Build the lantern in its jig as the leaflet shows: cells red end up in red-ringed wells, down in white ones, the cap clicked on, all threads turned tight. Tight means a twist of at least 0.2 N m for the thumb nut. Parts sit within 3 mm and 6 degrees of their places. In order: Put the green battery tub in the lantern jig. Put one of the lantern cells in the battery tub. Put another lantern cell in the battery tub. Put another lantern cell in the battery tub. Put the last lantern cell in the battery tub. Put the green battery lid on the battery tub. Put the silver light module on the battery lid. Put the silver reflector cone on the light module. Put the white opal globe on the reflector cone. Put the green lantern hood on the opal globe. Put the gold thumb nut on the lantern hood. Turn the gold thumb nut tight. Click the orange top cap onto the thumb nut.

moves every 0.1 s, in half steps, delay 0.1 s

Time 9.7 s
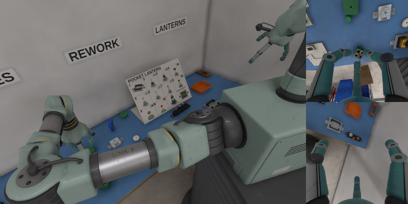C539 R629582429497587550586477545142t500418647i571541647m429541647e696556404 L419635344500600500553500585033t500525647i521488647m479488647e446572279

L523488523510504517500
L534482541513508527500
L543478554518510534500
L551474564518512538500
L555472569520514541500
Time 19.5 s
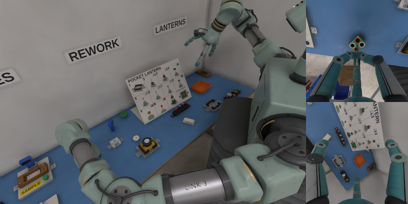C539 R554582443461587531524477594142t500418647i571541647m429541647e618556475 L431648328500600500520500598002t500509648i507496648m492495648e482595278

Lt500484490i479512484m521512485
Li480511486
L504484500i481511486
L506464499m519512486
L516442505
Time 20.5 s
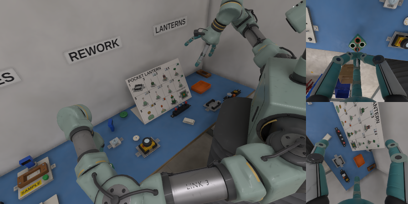C539 R554582443461587531524477594142t500418647i571541647m429541647e618556475 L438634331499600500523500597000t500508646i505497646m493495646e482587276

L584420543500510500500
L582422544499510498500
L575432538499510498500
L562444529499508498500
L543460519i481511487m519513486
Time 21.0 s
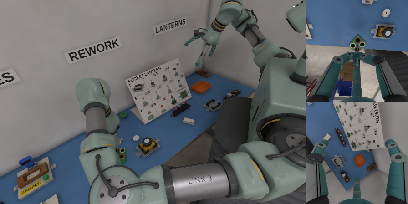C539 R554582443461587531524477594142t500418647i571541647m429541647e618556475 L456618340499600500530500595000t500508646i505497646m493495646e481578277

hold
hold
hold
hold
hold
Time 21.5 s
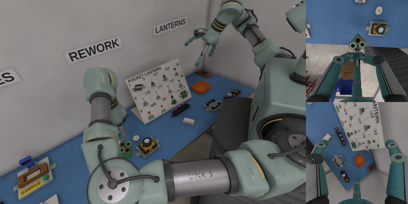C539 R554582443461587531524477594142t500418647i571541647m429541647e618556475 L461614343500600500532500595000t500508646i505497646m493496646e481575279

hold
B500501495
B500504485
B500506473
B500509462
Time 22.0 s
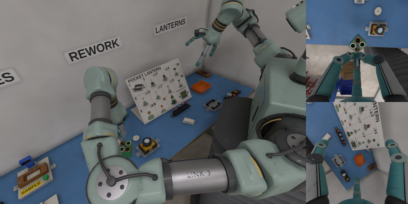C539 R556582443462587532526477594142t500418647i571541647m429541647e620556475 L461614345500600500534500594000t500508646i505497646m493496646e480575280

B500511452
B500514443
Lm519514485 B501515436
B501517429
B501518424
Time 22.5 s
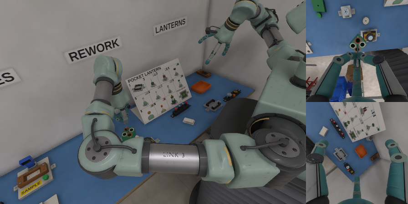C539 R573582445468587538543477587142t500418647i571541647m429541647e642556465 L462614366500600500551500586000t500508646i505497646m493496646e469575299

B501518420
L503496497 B501519419
B501519418
B501519420
B501518423
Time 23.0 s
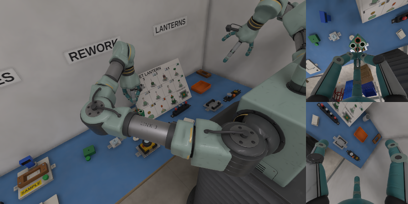C539 R600582442480587546566477572142t500418647i571541647m429541647e672556441 L471614398500600500573500568000t500508646i505497646m493496646e458575332

Li482510487 B501517428
B501515434
B501514441
B500512450
B500509460
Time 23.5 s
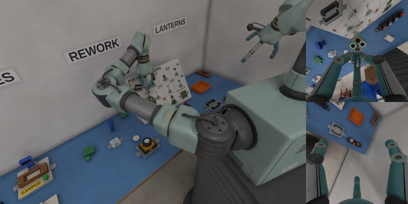C539 R622582433493587549582477553142t500418647i571541647m429541647e691556414 L486614423500600500588500548000t500508646i505497646m493496646e457575362

B500506471
B500504482
hold
hold
hold
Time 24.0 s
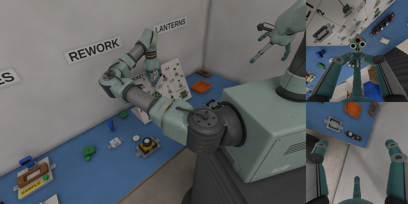C539 R630582429497587550587477545142t500418647i571541647m429541647e697556403 L493613432500600500592500539000t500508646i505497646m493496646e459575374

hold
L527500493e508494508
L555504488
L592510483
L617514480
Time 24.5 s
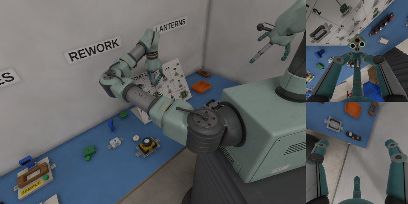C539 R630582429497587550586477545142t500418647i571541647m429541647e697556403 L498614431500600500592500539000t500508646i505497646m493496646e461575375

L634518480
L640518482t499484491i483510488
L640520486
L641520490
L640522496
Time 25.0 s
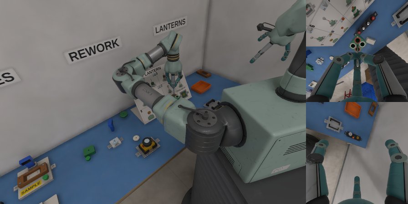C539 R630582429497587550586477545142t500418647i571541647m429541647e697556403 L523618428499600500592501539000t500508646i505497646m493496646e470578385

L640522504
L638522512
L637524520
L634526532
L630526541501498498500t499484491i483511488
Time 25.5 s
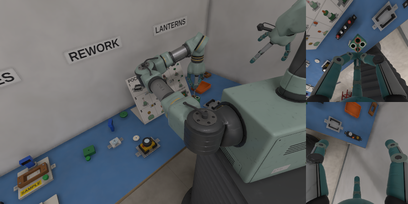C539 R630582429497587550586477545142t500418647i571541647m429541647e697556403 L552623429499600500592501539000t500508646i505497646m493496646e492582399

L624526554t499484491
L617526567t499484491e635510530
L606530574t499484491e633512521
L590538572t499484491
L562552554t499484491
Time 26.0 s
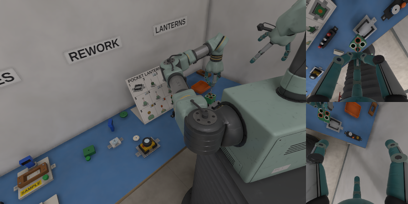C539 R630582429497587550586477545142t500418647i571541647m429541647e696556403 L579629441500600499592501540000t500509646i505498646m493496646e519584407

L535560532t499484491e552526499
L511548511t499484491
L501528502t499484491
Lt499484491
Lt498484491
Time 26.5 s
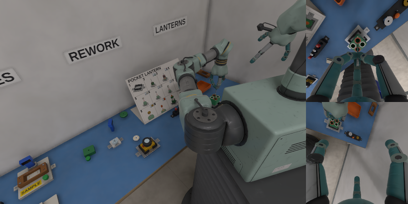C539 R630582429497587550586477545142t500418647i571541647m429541647e696555403 L588640448500600499592500540000t500509646i505498646m493496646e531588407

Lt498484491
Lt498484490
Lt498484490i484510488
Lt498484490
Lt498484491
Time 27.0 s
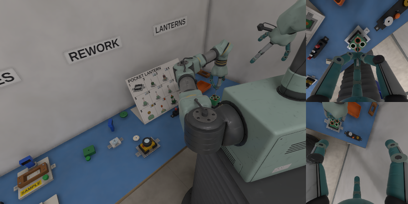C539 R630582429497587550586477545142t500418647i571541647m429541647e697555403 L588640448500600500592500540000t500508646i505498646m493496646e531588407

Lt498484491
Lt498484491
L497498497500502500500t498484491
L497502497500510500500t498484490
L494506498500520500500t498484490
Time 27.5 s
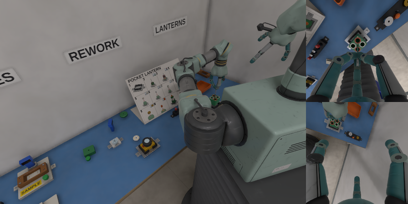C539 R630582429497587550586477545142t500418647i571541647m429541647e696555403 L587640448500600500592500540000t500509646i505498646m493496646e531588407

L496508499500518500500t498484490
L496510499t498484491m520513485
L499510498t498484491
L499512496t498484491
L499512496t498484491
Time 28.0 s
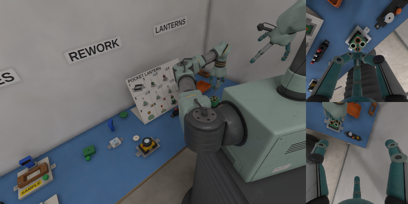C539 R630582429497587550586477545142t500418647i571541647m429541647e696555403 L587643449500600500595500531000t500508646i505498646m493496646e530589407

L499512496t498484490
L497512497t498484490
L499512498t498484490
L499510498t498484491
Lt498484491
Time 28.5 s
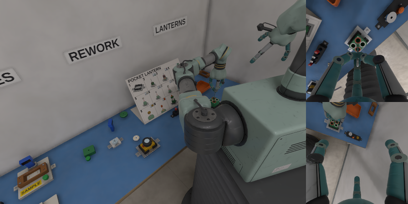C539 R630582429497587550586477545142t500418647i571541647m429541647e697555403 L587646449500600500595500531000t500508646i505498646m493496646e530591407

Lt498484491
Lt498484491
Lt498484491i485510489
Lt498484491
L497498497t498486492i487509491m517512487
Lt499494497i494504496m508505495
Lt500501500i500499500m499500500
Lt500502500i501499500m498499500
Lt500503500i502498500m498498500
Lt500503500i503498500m497498500
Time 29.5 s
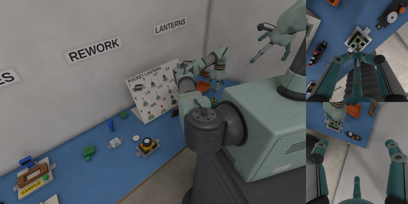C539 R630582429497587550586477545142t500418647i571541647m429541647e696555403 L587647449500600500595500531003t500511647i506497647m491496647e530591407

Lt500505500i507496500m496497500
Li506497500m497498500
Lt500502500
Rt500507500i494497500m506497500 L499488496t500505500i506496500m495497500
Rt500512500i490494500m510494500 L499464496t500513500i512493500m488493500
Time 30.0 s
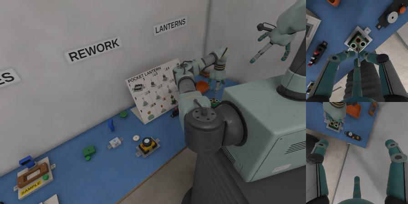C539 R630582429497587550586477545142t500418647i571541647m429541647e696555403 L587647449500600500595500531015t500516647i513493647m487493646e530591407

Rt500511500i490494500m510494500 L497432497502498501500t500521500i519489500m482489500
Rt500509499i491495499m509495499 L491400495506498500500t500525500i523487500m477487500
R490502497t500506500i491495500m509495500 L479382492513496497500t500524500i523487500m477487500e467436499
R469516498497498503500t500505500i490494500m510494500 L460382487524494496500
R442532499496496507500t500505500i490494500m510494500 L442398484533492492500
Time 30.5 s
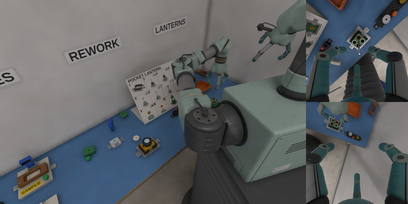C539 R630582429497587550586477545115t500433647i557533647m443533647e696555403 L586633449500600503595499532069t500544647i536479647m464480647e528582407

R413550501493494511500t500507500i490494500m510494500 L428424483539490492500
R394564502492492512500t500508500i490494500m510494500 L422452483544490491500m499499500
R383572504494492513500t500508500i490494500m510494500 L420476483544490489500e384506471
R381574503496492515500t500508500i490494500m510494500 L418490482544488489500e383508464
R379576503498492516500t500509500i490494500m510494500 L410498480544488489500e381508456
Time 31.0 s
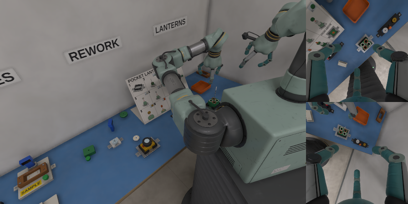C539 R613593430489588546586485549086t500443647i542524647m458524647e684561415 L572618447505595531592484536087t500552647i545475647m455474647e506578404

R380574501499490518500t500509500i489494500m511494500 L400498477542486491500e376500444
R380576501501490519500t500511500i489494500m511494500 L385502473539484492500e373504433
R380576501503490519500t500512500i489494500m511494500 L375502472535482493500e379516426
R381574503507492521500t500512500i489494500m511494500 L367498472528480495500
R380574501507492521500t500512500i490494500m510494500e418566528 L364500474519480499500
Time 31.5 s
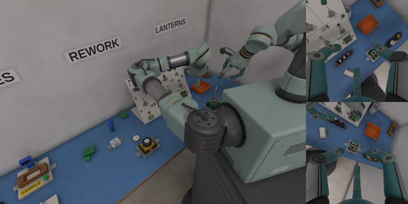C539 R588609431476586544584495554053t500459647i527515647m473515647e666575427 L551618444506581558586466538087t500552647i545475647m455474647e480579392

R382578501506492516500t500513500i495497500m505497500e416558521 L364502476510478503500
R381576503501492511500t500513500i496498500m504498500e410538517 L365500478505476505500
R381574503495494503500t500505500i496498499m504498499e403522513 L365498478500476508500
R381572505486494496500t500509496i485491493m515491493e396520509 L365498478500476508500
R382568506479494486500t500504500i499499500m501499500 L365496478498476508500
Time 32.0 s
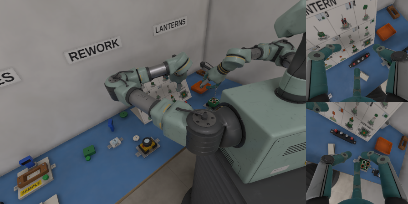C539 R562626433466583544581502558026t500477647i517510647m483510647e647585432 L522619440496576565580463548087t500552647i545475647m455474647e460582375

R389570505473496478500t500509497i492495496m508495496 L366502476498476508500
R399562506468496473500t500498502i507504503m493504503 L366502476498476508500
R409554507465498470500t500499501 L365498478500476508500
R417546507463496469500 L369496479500476508500
R424546504465496470500 L381496480500480506500
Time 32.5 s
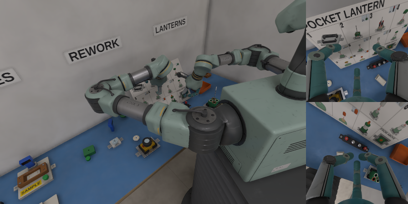C539 R539640434478594526580502560017t500481646i513508646m487508646e621588431 L492619436481576563572468561087t500552647i545475647m455474647e448580357

R429550504467498470500 L405498483500484506500
R437558504470498473500 L433498486501488504500
R456566503478500482500 L463496492
R477564502488500491500e442544468
R494548500
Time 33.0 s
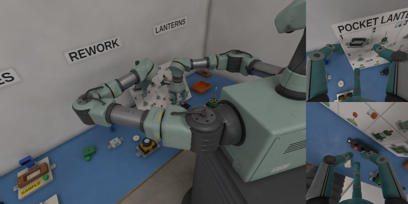C539 R525653434499600502579500562022t500481647i516509647m484509647e596590423 L472619433471575560566470569087t500552647i545475647m455474647e443581346

hold
R502506499
hold
hold
hold
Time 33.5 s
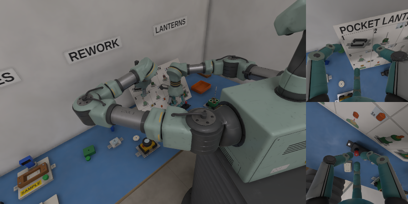C539 R524659435500600500579500562022t500481647i516509647m484509647e593594422 L472618433471574560566470569087t500552647i545475647m455474647e443581345

L502498499
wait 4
R504496499 L504496499
L506496500
hold
R505496497
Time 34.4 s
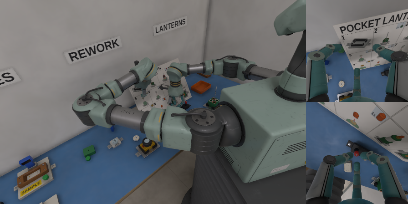C539 R524659435500600500579500561022t500481647i516509647m484509647e593594422 L472619433471574560566470569087t500552647i545475647m455474647e443581346

hold
hold
hold
R503508497
R503520497
R503528497
